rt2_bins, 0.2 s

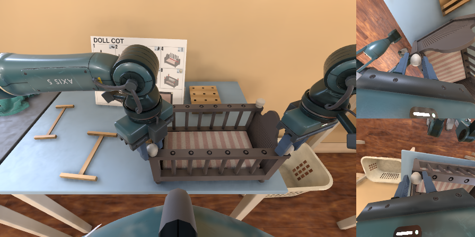R 346 -269 182, 0 0 -100, -36 93 0, 35. L 341 65 183, 0 1 -100, 74 -67 0, 35. Base. Head 0 45. Camera 111 0 517, 71 0 -71, 0 -100 0

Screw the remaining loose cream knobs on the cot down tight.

0 128 128 128 128 129 207 173 128 128 128 128 128 209 173 128 128 128 128 128
